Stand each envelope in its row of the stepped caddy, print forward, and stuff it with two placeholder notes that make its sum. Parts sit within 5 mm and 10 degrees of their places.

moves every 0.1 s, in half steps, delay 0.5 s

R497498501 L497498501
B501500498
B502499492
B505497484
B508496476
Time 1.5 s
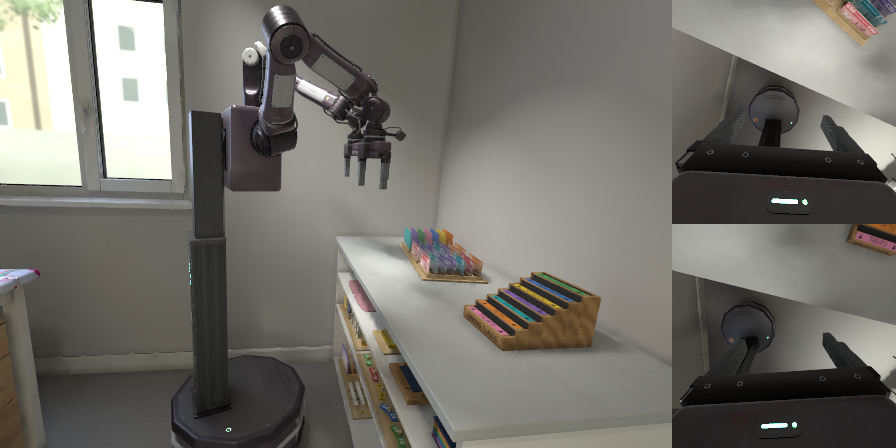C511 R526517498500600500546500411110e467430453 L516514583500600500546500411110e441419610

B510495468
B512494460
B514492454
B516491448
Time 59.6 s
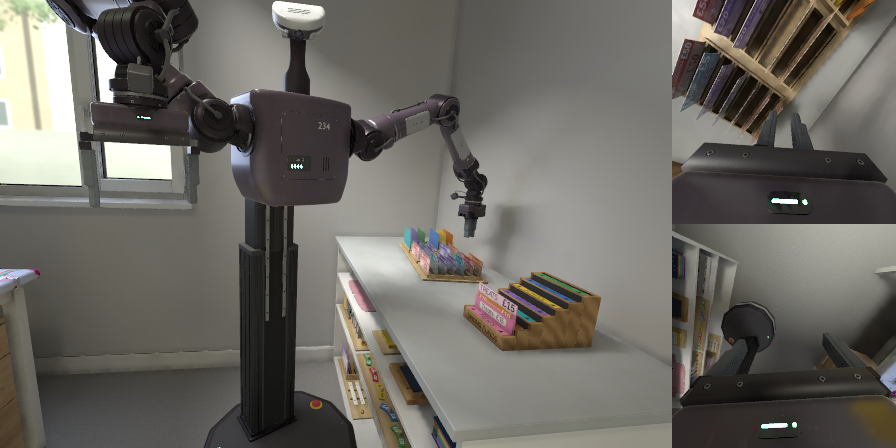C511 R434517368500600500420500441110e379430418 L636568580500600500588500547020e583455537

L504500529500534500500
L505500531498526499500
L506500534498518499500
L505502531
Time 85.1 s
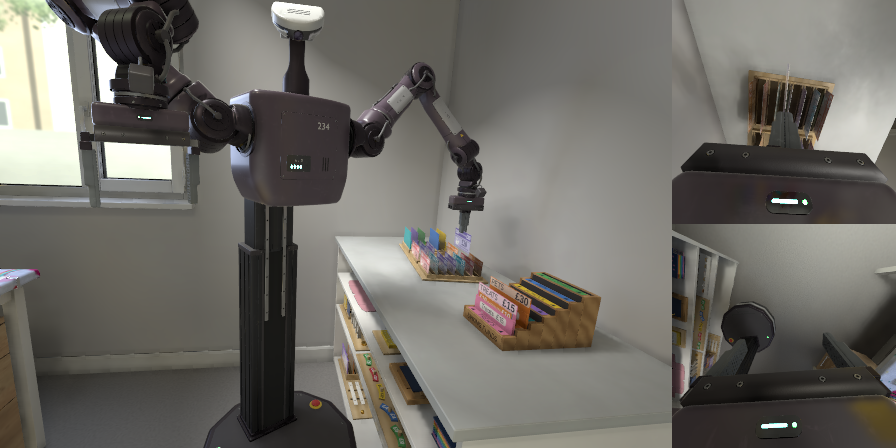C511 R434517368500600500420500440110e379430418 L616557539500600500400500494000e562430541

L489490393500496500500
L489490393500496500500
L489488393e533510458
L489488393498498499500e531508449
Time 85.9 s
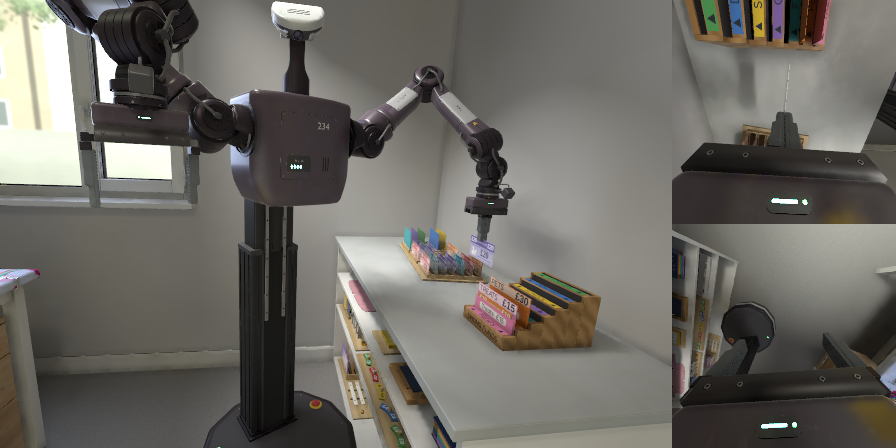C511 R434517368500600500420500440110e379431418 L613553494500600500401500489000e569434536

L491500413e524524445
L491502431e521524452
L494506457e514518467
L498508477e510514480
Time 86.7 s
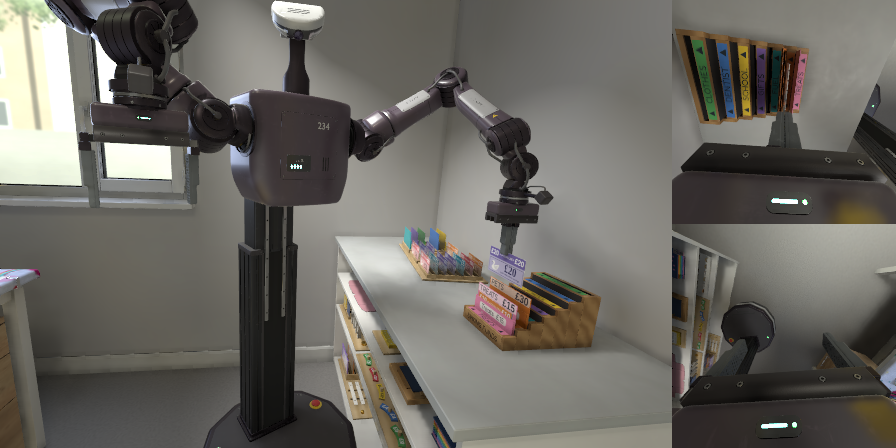C511 R434517367500600500420500440110e379431419 L609552452500600500401501484000e581441512

hold
hold
L501498503
hold
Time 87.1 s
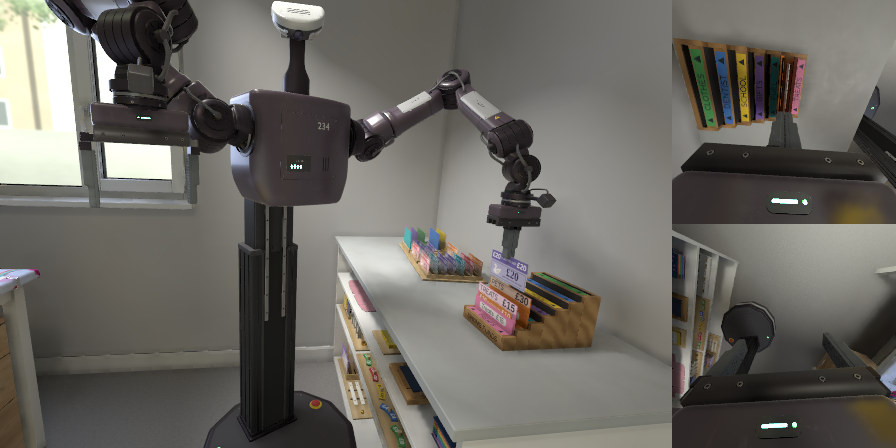C511 R434517368500600500420500440110e379431419 L609553451501600500401501484000e583443510

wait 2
L501510503
L504524502
L507534503
L510538503499500502500
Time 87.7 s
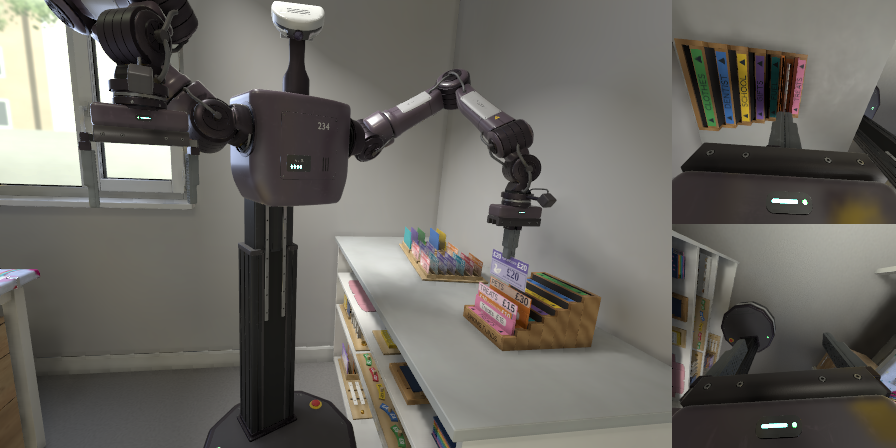C511 R434517368500600500420500440110e379431419 L610553451501600500401501484000e583443510

L510538503
L507534503
L501530503
L497526501501500498500
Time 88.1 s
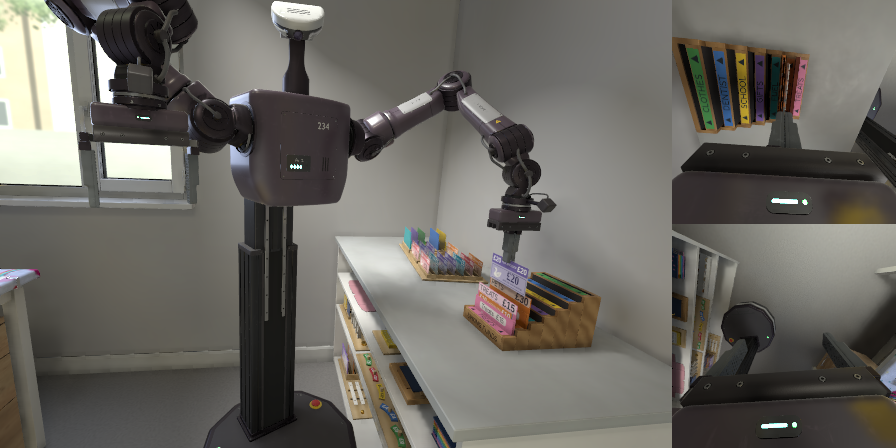C511 R434517368500600500420500440110e379431419 L610557451501600500401501484000e583444509

L497522501503500499500
L498518499502500501500
L497514501502500501500
L497508501
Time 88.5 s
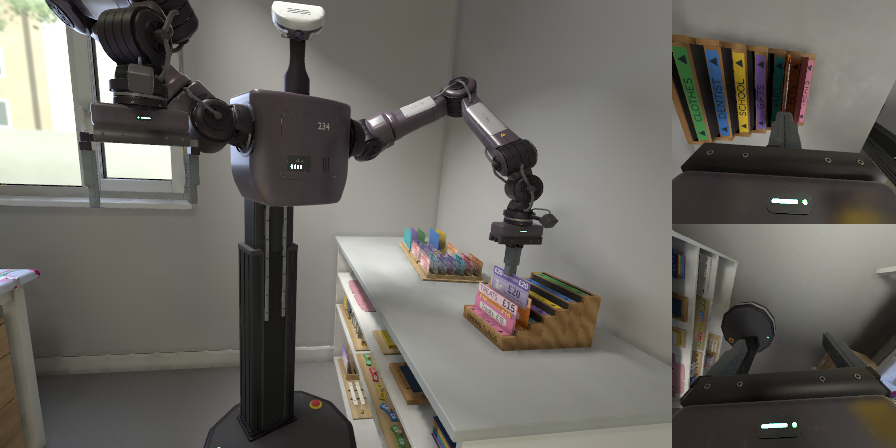C511 R434517368500600500420500440110e379431419 L612565451500600500401500484000e586449507

L499502502
hold
hold
hold
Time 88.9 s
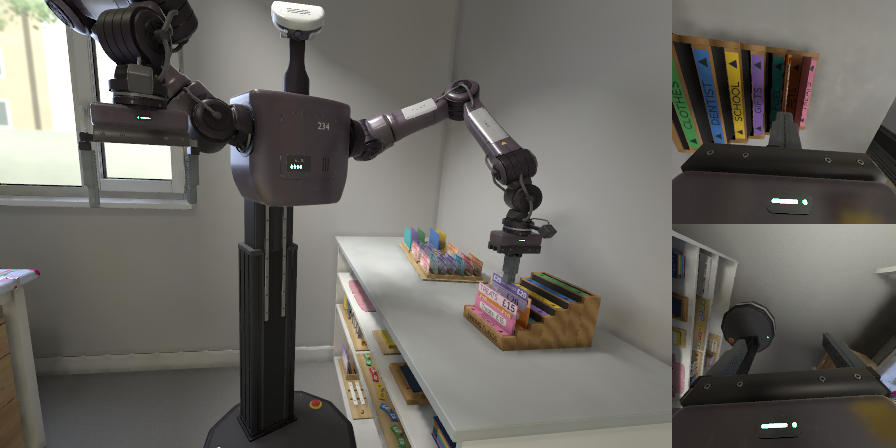C511 R434517368500600500420500440110e379431419 L612570451499600501401500484000e587451503

L499498502500500500520
hold
hold
hold
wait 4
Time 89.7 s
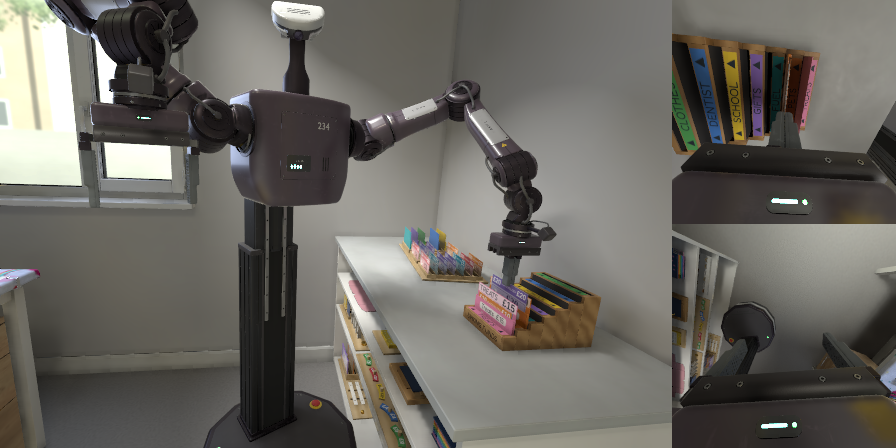C511 R434517368500600500420500440110e379431419 L612571451499600502401500484000e587452503

hold
hold
L499490511
L502484523
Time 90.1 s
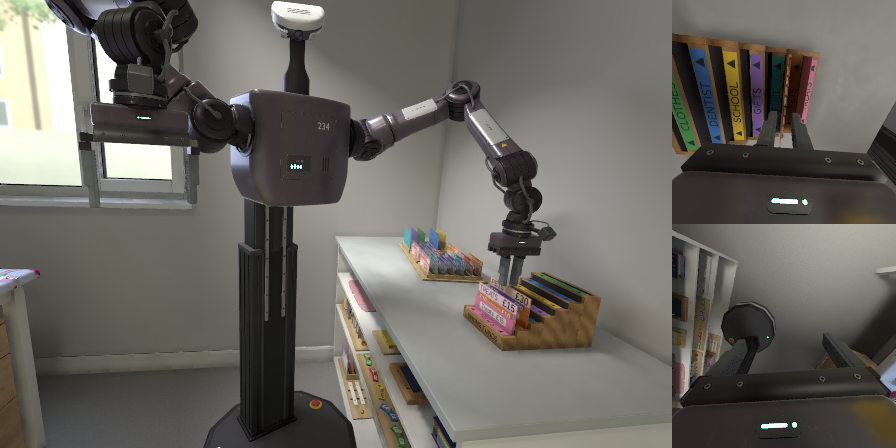C511 R434517368500600500420500440110e379431419 L612571451499600502401500484020e587452503

L504484551
L507488579500502500500
L510494600500504500500
L511500607500504500500
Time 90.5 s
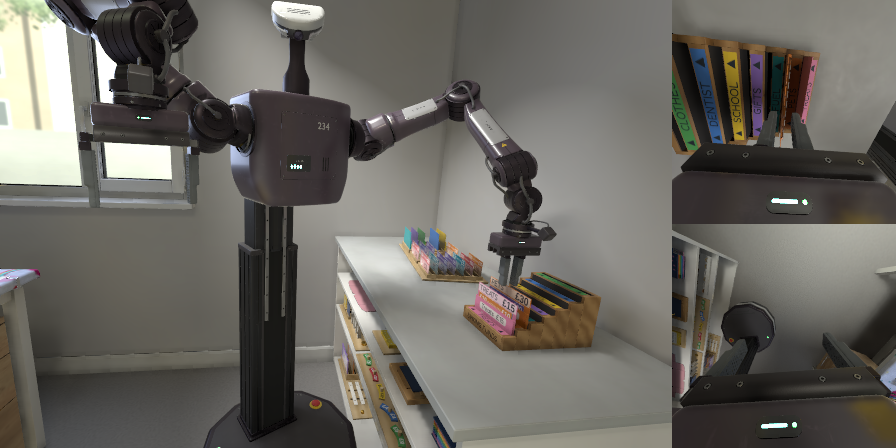C511 R434517368500600500420500440110e379431419 L612571451499600502401500484020e587452503

L510504609500504500500e484500579
L512504608500504500500e480496570
L511504607500504500500e474494563
L508504608e471488551
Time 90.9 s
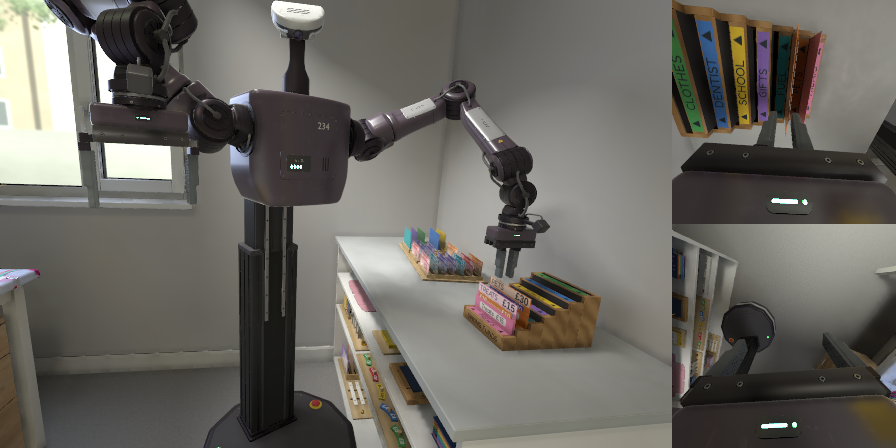C511 R434517367500600500420500440110e379431419 L613568461500600502401500485020e586450513

L508504608501502498500e471480537
L511502610501504498500e474476525
L509504611500504500500e475476519
L510504609
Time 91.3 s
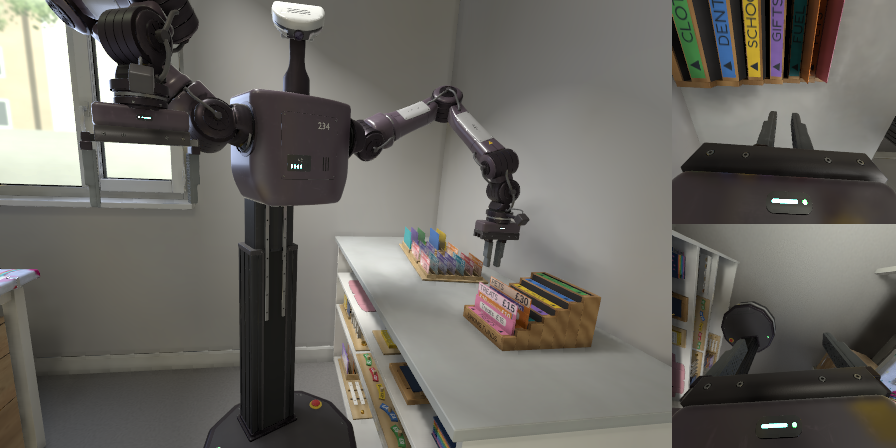C511 R434517368500600500420500440110e379430418 L616569485500600501401500488020e582450531

L510504609500502500500
L510504609500504500500
L510504609500504500500
L511502607
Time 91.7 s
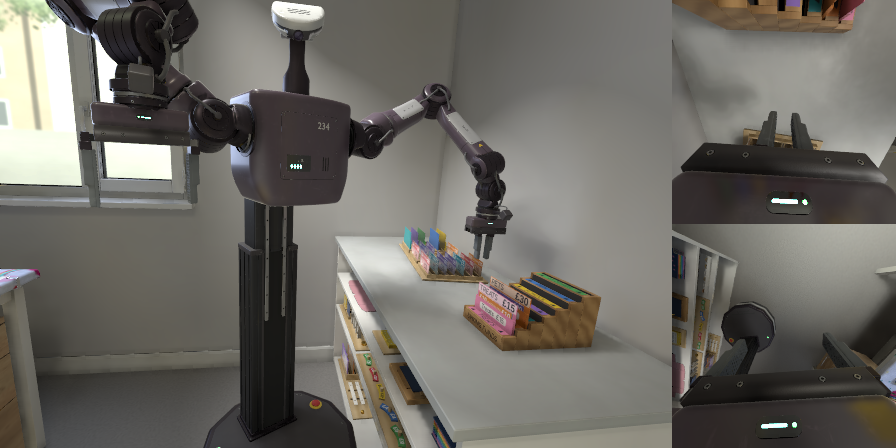C511 R434517368500600500420500440110e379430418 L618570508500600501400500491020e576446541

L511502607501502498500
L511504607501504498500
L510504609500504500500
L508504608500504500500
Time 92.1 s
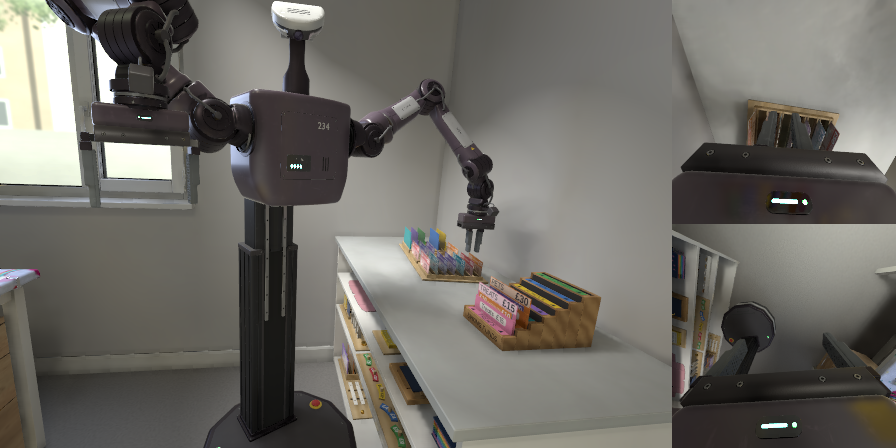C511 R434517368500600500420500440110e379430418 L621571535500600500400500494020e571443545

L509504606500504500500
L510506605500504500500
L510508605501504498500
L508510599501504498500
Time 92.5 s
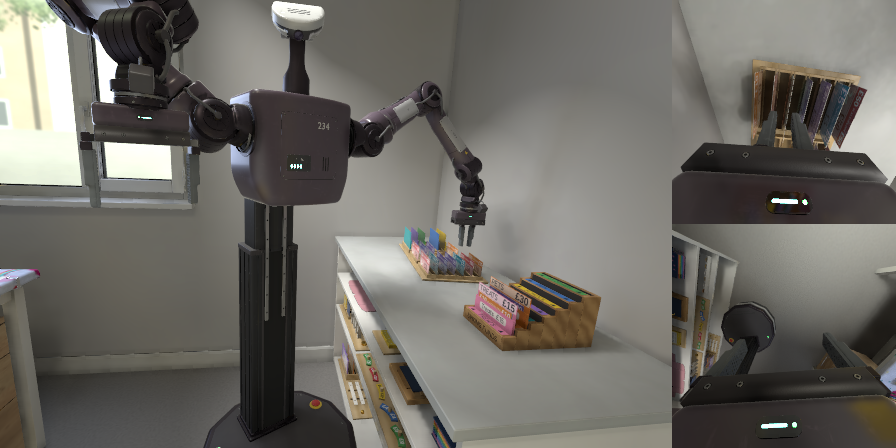C511 R434517368500600500420500440110e379430418 L623572556500600500400500496020e571445547

L507512583
L505516563
L503516539
L501514521
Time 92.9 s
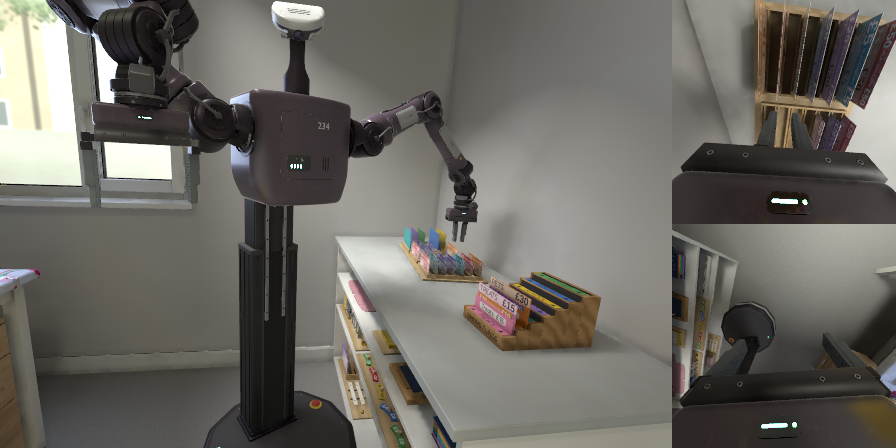C511 R434517368500600500420500440110e379430418 L625574580499600500400499499020e572452551

L498508508
hold
hold
hold
